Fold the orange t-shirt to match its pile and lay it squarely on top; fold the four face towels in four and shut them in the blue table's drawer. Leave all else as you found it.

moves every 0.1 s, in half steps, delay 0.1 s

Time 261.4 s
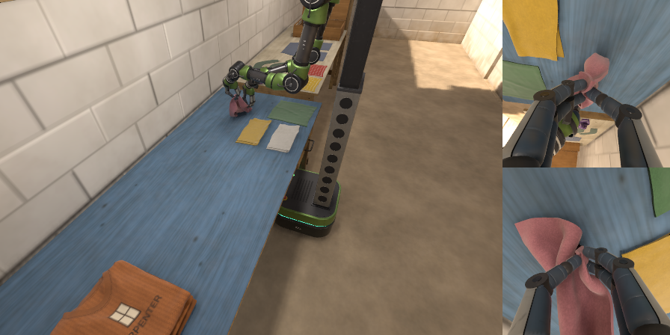C542 R497709655499600500574501433000t500486645i512503647m488502647e593628649 L474681626513593535405501533000t500509645i512493647m488493647e557628555

R498422524503484505500 L501470480486502512500
R498422524503484505500 L501470480486500512500
R498422524503484505500 L501468480486500514500
R498422524503484507500 L501468480486500514500
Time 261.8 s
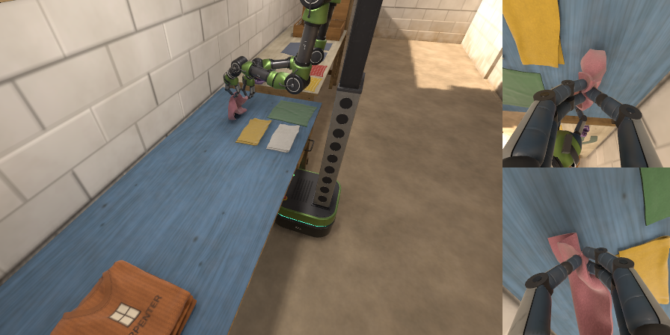C542 R496695659496600502580504440000t500486645i512503647m488502647e598628650 L474675623506596527406497533000t500509645i512493647m488493647e559629554

R498422524503484507500 L501468480486502512500
R498422524503484505500 L501470480486502512500
R503420521503484505500 L505466481486502512500
R513422510503486505500 L513458482488502510500
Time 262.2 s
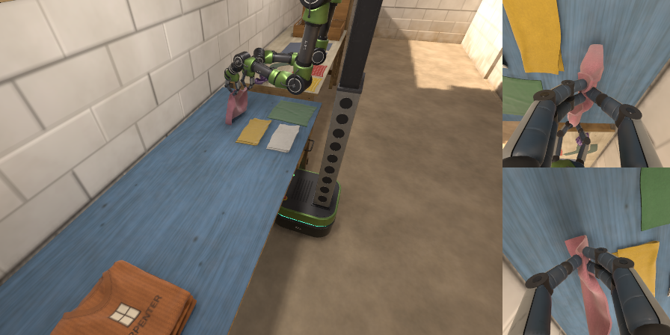C542 R495681664492600503585508448000t500486645i512503647m488502647e601629650 L474669619499598518406492534000t500509645i512493647m488493647e561629553

R522422501503490505500 L521448483490502511500
R525422498503492505500 L527444484493502509500
R527420496503492505500 L529444484493500509500
R527422498503490505500 L527444484493500509500
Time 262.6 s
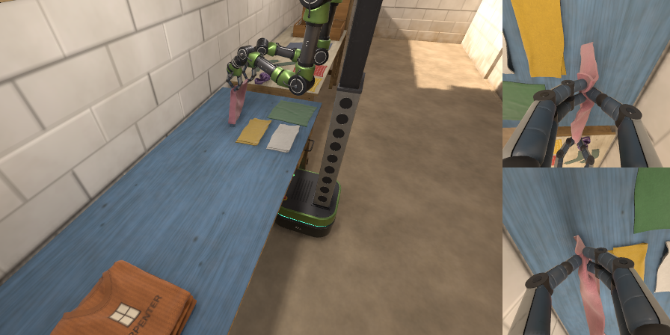C542 R499667664489599504588512453000t500486645i512503647m488502647e605629650 L478660616493599513407488536000t500509645i512492647m488493647e564629551

R527422498503490505500 L526444486493502509500
R527422498503490505500 L527444484493502509500
R525422498503492505500 L527446484493502509500
R525420496503492505500 L527444484493502509500
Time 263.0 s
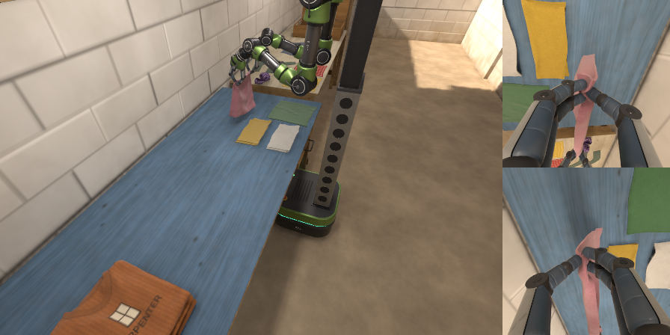C542 R503653664485599506590516459000t500486645i512503647m488502647e608629650 L482650614487599509408485537000t500509645i512492647m488493647e566629549

R521436497502492502500 L522454487495502507500
R514462498
R506486499500498500500 L507492495498500502500
hold
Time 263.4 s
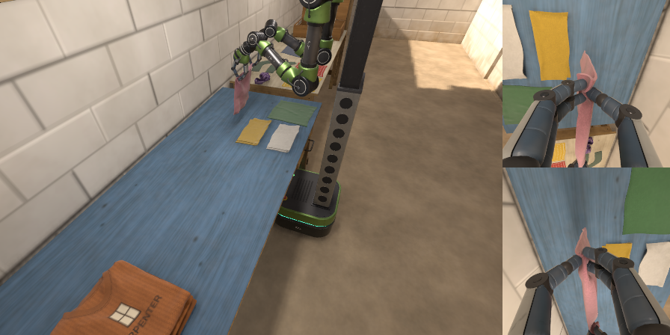C542 R506644663484599506591517462000t500486645i512503647m488502647e609629650 L485644612484598507409483538000t500509645i512492647m488493647e567629549

hold
R502502500
hold
hold
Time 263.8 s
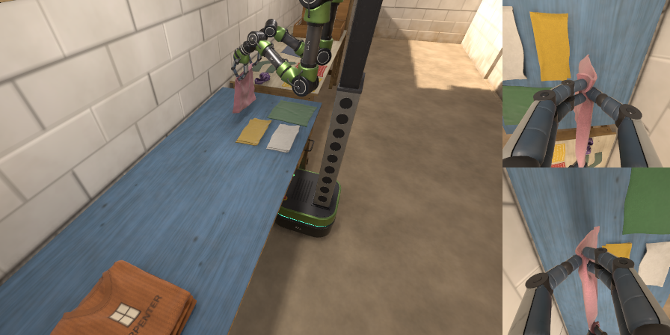C542 R506644663484599506591517462000t500486645i512503647m488502647e609629650 L485644612484599507409483538000t500509645i512492647m488493647e567629549

hold
hold
hold
hold
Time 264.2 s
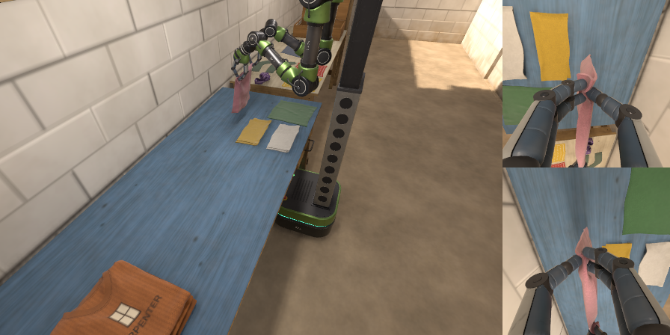C542 R506644663484599506591517462000t500486645i512503647m488502647e609629650 L484644612484599507409483538000t500509645i512492647m488493647e567629549

hold
B499503500
B497510500
B493519500
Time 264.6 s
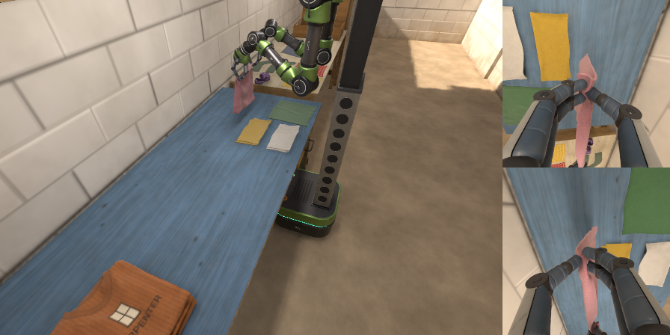C542 R506644663484599506591517462000t500486645i512503647m488502647e608629648 L484644611484599506409483538000t500509645i512492647m488493647e567629547

B490528500
B488536500
B486543500
B483550500
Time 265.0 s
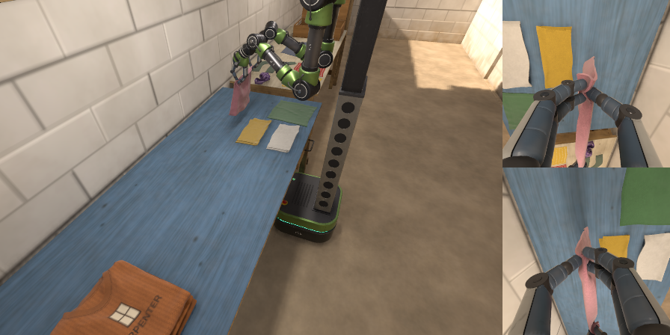C542 R505644647484599506591517462000t500486645i512503647m488502647e608629634 L484644596484599506409483538000t500509645i512492647m488493647e566629532

B481555501
B479560501
B478564500
B477567500
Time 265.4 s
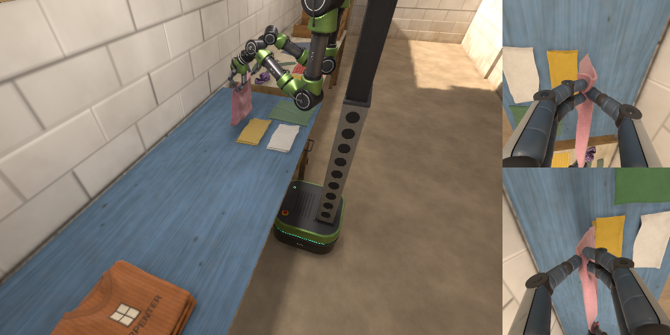C542 R503644621484599506591517462000t500486645i512503647m488502647e606629608 L482644569484599506409483538000t500509645i512492647m488493647e564629506

B477568500
B477568501
B477568501
B477566501
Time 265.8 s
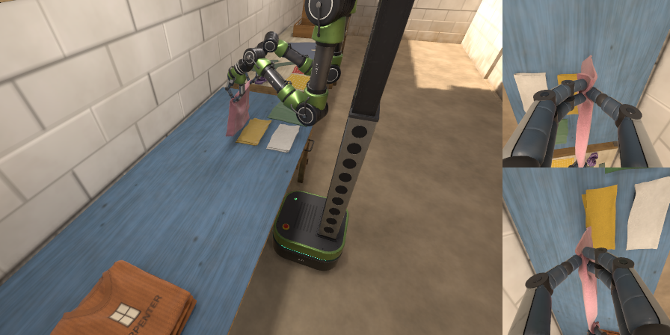C542 R501644591484599506591517462000t500486645i512503647m488502647e604629578 L480644539484599507409483538000t500509645i512492647m488493647e563629476

B478563500
B480558500
B482553500
B484547500
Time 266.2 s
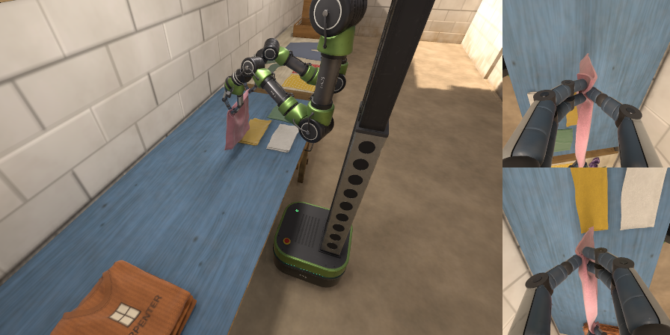C542 R500644564484599506591517462000t500486645i512503647m488502647e602629551 L479644512484598507409483538000t500509645i512492647m488493647e561629450

B486541500
B489533500
B492524500
B495515500
